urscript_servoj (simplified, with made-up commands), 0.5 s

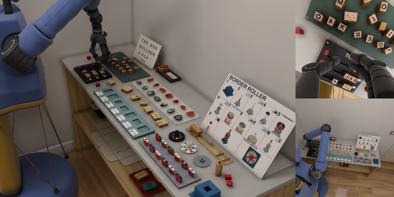R joints 130 -3 -118 119 -48 22 -98, 527 167 69, 1 -3 -100, 61 -79 3, 28, tips 0 -26 176, 15 24 178, -15 24 178. Torso joints 535. Base. Camera 147 -1937 1065, 27 81 -52, 95 -32 0
servoj([2.2697, -0.0463, -2.0631, 2.0693, -0.8335, 0.3902, -1.7176])
rq_move(209)
set_thumb([0.000, -0.026, 0.176])
set_index([0.015, 0.024, 0.178])
set_middle([-0.015, 0.024, 0.178])
set_torso([0.535])
set_base([0.000, 0.000, 0.0000])

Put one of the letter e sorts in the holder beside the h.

servoj([2.2108, -0.1056, -2.1556, 1.7697, -0.8254, 0.4956, -1.9121])
rq_move(208)
set_index([0.015, 0.025, 0.178])
set_middle([-0.015, 0.025, 0.178])
set_base([0.000, 0.000, 0.0003])
